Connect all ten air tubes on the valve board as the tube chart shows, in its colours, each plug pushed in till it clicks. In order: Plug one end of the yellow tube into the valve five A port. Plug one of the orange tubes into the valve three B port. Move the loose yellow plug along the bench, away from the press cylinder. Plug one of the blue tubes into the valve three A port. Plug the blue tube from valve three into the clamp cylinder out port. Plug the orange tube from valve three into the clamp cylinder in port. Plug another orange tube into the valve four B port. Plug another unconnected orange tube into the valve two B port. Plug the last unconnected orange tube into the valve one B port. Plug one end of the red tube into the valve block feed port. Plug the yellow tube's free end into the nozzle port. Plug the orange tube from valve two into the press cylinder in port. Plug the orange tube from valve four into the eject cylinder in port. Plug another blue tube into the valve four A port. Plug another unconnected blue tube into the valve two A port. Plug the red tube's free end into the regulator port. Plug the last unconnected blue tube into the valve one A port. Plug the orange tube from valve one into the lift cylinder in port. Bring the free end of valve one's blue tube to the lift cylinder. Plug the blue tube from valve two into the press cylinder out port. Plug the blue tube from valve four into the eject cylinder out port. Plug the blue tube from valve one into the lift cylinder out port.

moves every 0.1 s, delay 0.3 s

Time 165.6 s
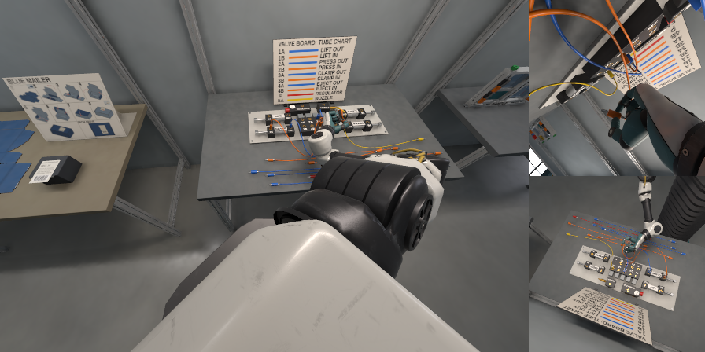C560 R587635398593499537465532588002t518534606i519557608m507545563r490543556l478542551e588588300 E455560

R495500526502500521500t502515492i503486491
R496506520501500521500
R497511515500501521500
R498517510499501522500t501514493i502487493
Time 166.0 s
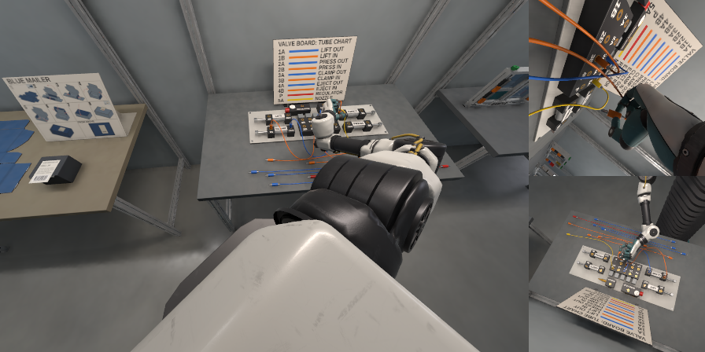C560 R586635410590524537458518589001t518534606i520557607m507545563r490543556l478542551e586584307 E455560

R498521506498502521500t501509496i501491496r499501499l500500499
R499522503498502519500t501510495i502490495
R499520502498502517500i502491495
R499516501499501513500t501507496i501492496
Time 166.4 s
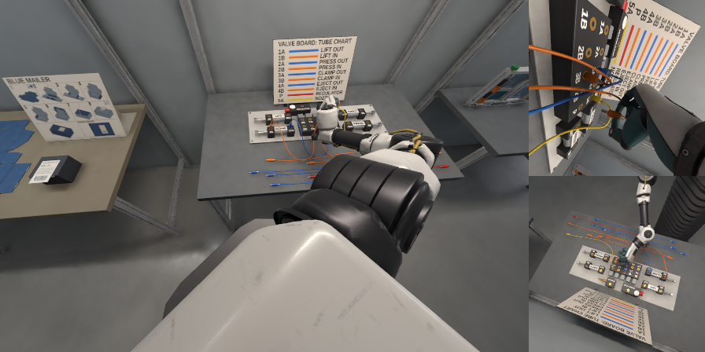C560 R585643415580548535456507590001t517534606i518557608m507545563r490543556l478542551e585584309 E455560

R499511501500501509500t501507497
R499505500
R499500500500500502500
hold
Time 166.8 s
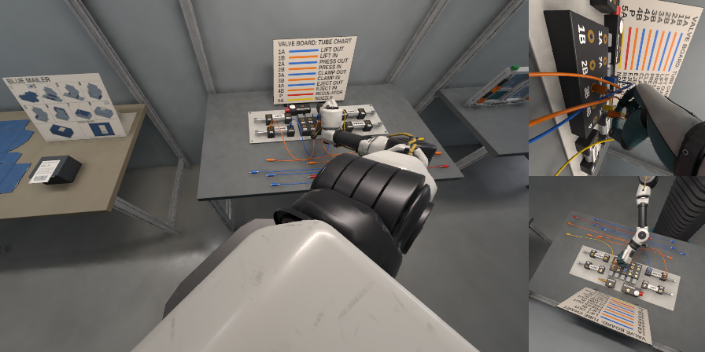C560 R585651416571563533458500591002t517534606i518557608m507545563r490543556l478542550e583588308 E455560

hold
R499501501
R497504503t501507497i501493497
R497506502
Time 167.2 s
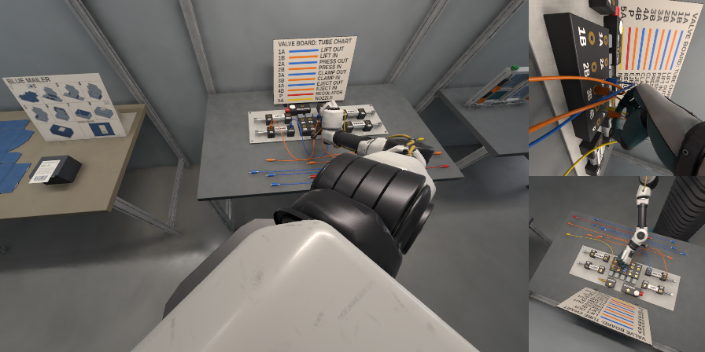C560 R585652416569564532458500591002t517534607i518557608m507545563r490543556l478542550e583588308 E455560

R497504500t501506497i501494497
R497503497
R496501496
R496502494t501507497i501493497
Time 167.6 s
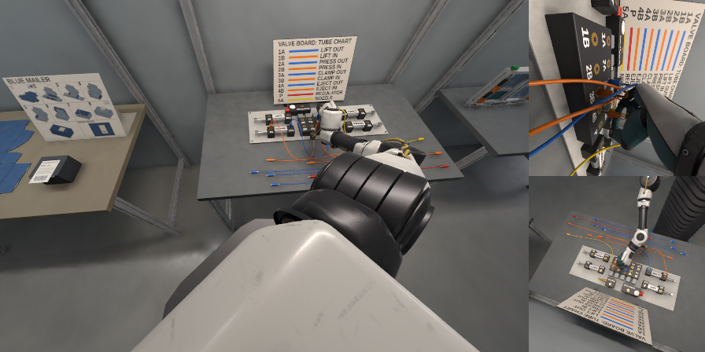C560 R584654417569564532458500591002t517534607i518557608m507545563r490543556l478542550e580592308 E455560

R495502494t502508496i502492496
R493502494t502509496i502491495
R493501496t502508497i502492496
R495503496t502508496i501491495
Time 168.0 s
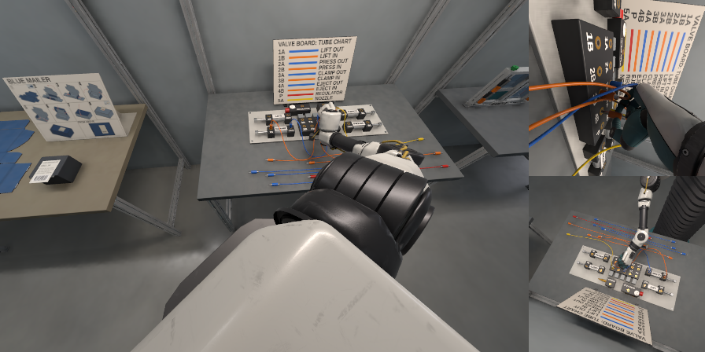C560 R583655416569564533458500591002t516534606i518557608m507545563r490543556l478542550e580592307 E455560

R497504497t502509496i501490495
R499504498t502510495i501489494
Rt502511495i502489494
hold
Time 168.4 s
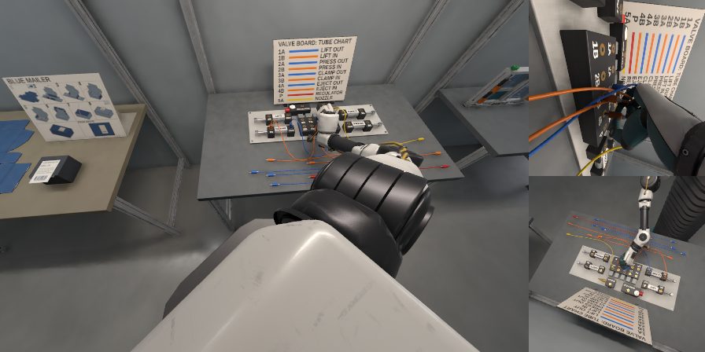C560 R581655415569564533458500591002t516534606i518557608m507545563r490543556l478542550e580594307 E455560

hold
R500501498t503516491i503484490m500500501r500499501l501500501
R501502497t504521487i505480486
R501505496
R501508496t504521487i504479485m500500499r500501500
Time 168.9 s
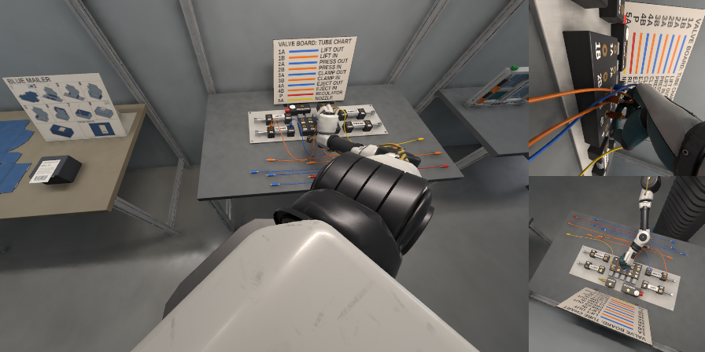C560 R581656415569564533458499591002t516534606i518557608m507545563r490543556l478542550e579594307 E455560

R501511496r500501499
R502513496
R502514496
R502514496
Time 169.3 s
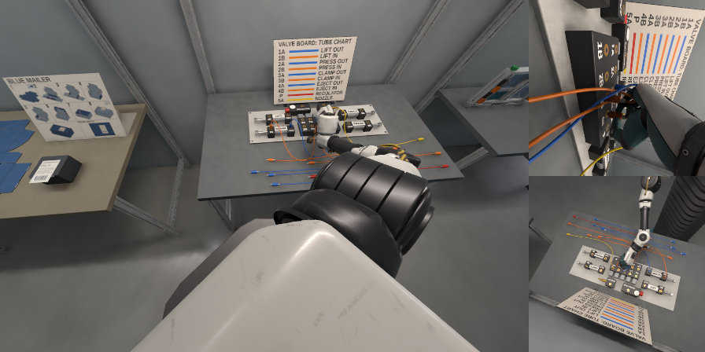C560 R581657415569564533457499591001t516535606i518558609m507545563r490543556l478542551e579595306 E455560

R502515495
R502516495
hold
R502513496
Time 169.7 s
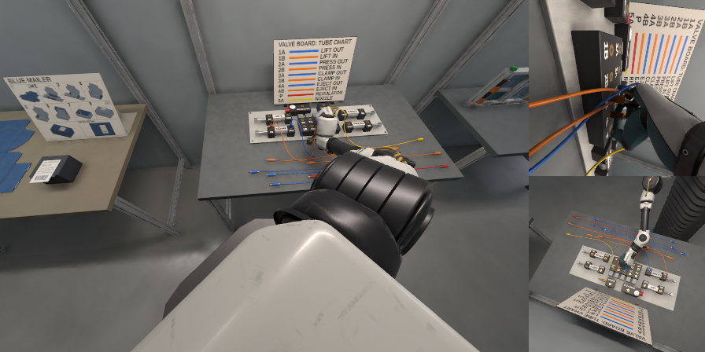C560 R582659416569564534457499590001t514535605i518558609m507545562r490543556l478542551e577597307 E455560

hold
hold
R501504497t507520489i505478485
R500497498t506514493i503484489m500499503r500499502l500499501
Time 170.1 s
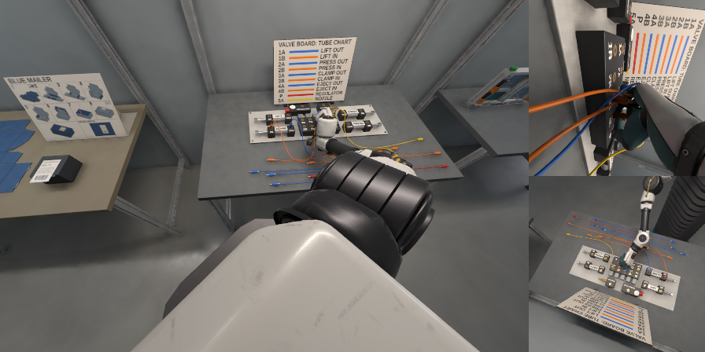C560 R582660416569564534457499590001t513536605i518558609m507545562r490543556l478542551e577598307 E455560

R499495499t505503500i501496496m500498507r500499503l501497503
R499494498t504495501i500505498m499500508r500498508l501498507
R497492497500500497500t503494502i499507499m499501507r500498508
R494488496501498495500t502494501i499507499m500500506r500499507l500500504
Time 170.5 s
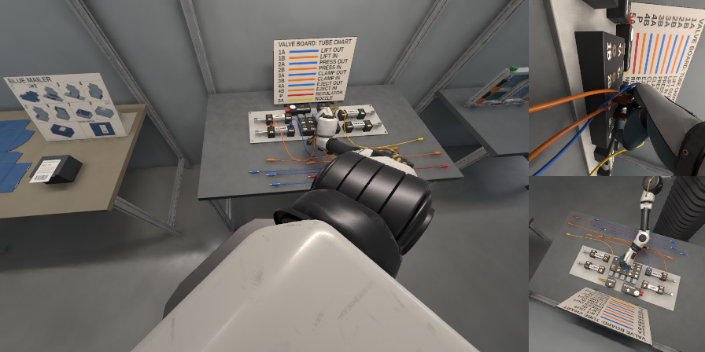C560 R581659415569565533458499591001t514535605i519558609m507544564r490543557l478541552e578596306 E455560

R488481495502497492500t500497500i498505500r500499505l500500502
R485475492503495489500i499502500m500500501r500500502
R479466489504494485500i500499501
R476461486505493482500r500500499
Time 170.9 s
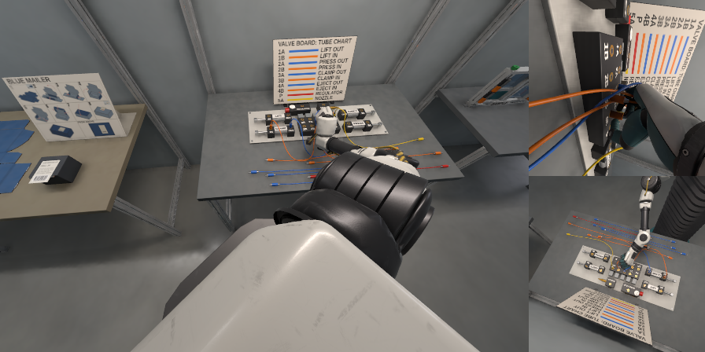C560 R580656414571562534456500590010t518529607i518565607m506544574r490541566l479539558e580594305 E455560

R470460482505493482500m500500501
R466465478504493484500
R459475472503493490500t500501500
R454487468501494497500
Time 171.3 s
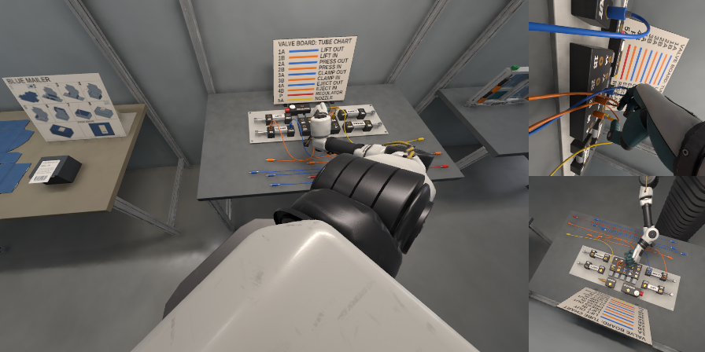C560 R572643410578544543450505586010t518529606i518565608m506544574r490540567l479539559e585588305 E455560

R451496465499496506500
R451500466497499513500
R456504469496501517500
R462506473495502519500
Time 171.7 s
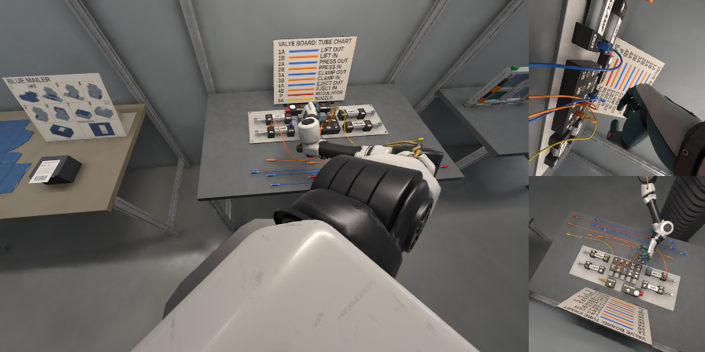C560 R556635399578535552443508582010t518529606i518565608m506544574r490540567l479539559e586592300 E455560

R468507478495502520500
R472507481494503521500
R476507484494504521500
R479508485494505520500
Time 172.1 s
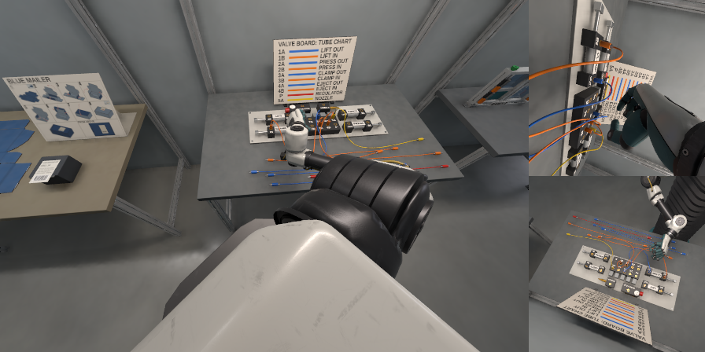C560 R540637388568554549443499582009t518530606i518565608m506544574r490540567l479539559e582601294 E455560

R481508487494505520500
R482508488494505520500
R484509489494506520500
R485509490494506520500
